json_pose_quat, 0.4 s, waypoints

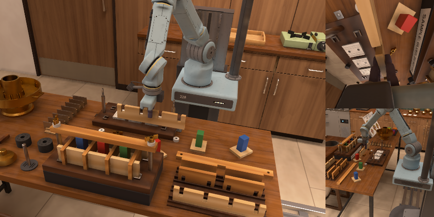R 535 -115 139, 0 0 -100, 100 0 0, 11. Base. Camera 1417 124 704, -84 -19 -51, -24 97 5
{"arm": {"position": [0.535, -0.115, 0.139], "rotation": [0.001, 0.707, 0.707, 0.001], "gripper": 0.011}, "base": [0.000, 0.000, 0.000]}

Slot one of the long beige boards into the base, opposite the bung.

{"arm": {"position": [0.475, -0.192, 0.109], "rotation": [0.000, 0.711, 0.703, 0.003], "gripper": 0.000}, "base": [0.000, -0.001, 0.000]}
